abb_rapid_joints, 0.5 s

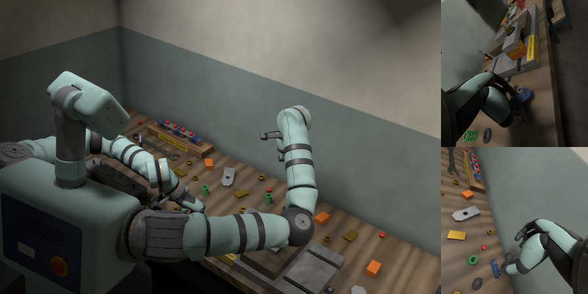R joints 67 65 -21 89 106 -101 37, 610 -306 175, 0 0 -100, 91 41 0, 19, tips 14 17 91, 14 61 92, 5 37 62. L joints 88 19 -72 113 74 -84 76, 357 -153 22, 0 0 -100, -47 88 0, 11, tips 14 -23 91, 15 -55 91, 5 -37 56. Torso joints 179. Base. Camera -497 -643 942, 75 37 -55, 46 -89 4
T_ROB_R: MoveAbsJ [67.3,64.8,-20.8,89.1,105.9,-101.1,36.7], vmax, fine, tool0;
T_ROB_R: g_MoveTo 18.9;
T_ROB_R: Set_thumb [13.9,17.5,90.9];
T_ROB_R: Set_index [14.0,61.2,91.9];
T_ROB_R: Set_middle [5.3,36.7,62.4];
T_ROB_L: MoveAbsJ [88.0,18.9,-72.2,112.7,73.7,-83.9,75.5], vmax, fine, tool0;
T_ROB_L: g_MoveTo 10.5;
T_ROB_L: Set_thumb [14.2,-22.6,90.6];
T_ROB_L: Set_index [14.5,-54.9,91.2];
T_ROB_L: Set_middle [5.2,-36.5,56.0];
Set_torso [178.9];
Set_base [0.0,0.0,0.0];

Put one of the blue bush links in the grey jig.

T_ROB_R: MoveAbsJ [67.4,64.7,-20.9,89.1,105.9,-101.2,36.8], vmax, fine, tool0;
T_ROB_R: g_MoveTo 18.7;
T_ROB_R: Set_thumb [13.9,17.3,90.9];
T_ROB_R: Set_index [13.8,61.7,92.0];
T_ROB_R: Set_middle [5.3,36.7,61.9];
T_ROB_L: MoveAbsJ [97.6,34.7,-65.8,126.0,89.1,-93.4,92.5], vmax, fine, tool0;
T_ROB_L: g_MoveTo 0.0;
T_ROB_L: Set_thumb [14.2,-25.5,89.3];
T_ROB_L: Set_index [14.6,-51.1,89.7];
T_ROB_L: Set_middle [5.2,-37.6,54.3];
Set_base [-0.1,0.0,0.0];
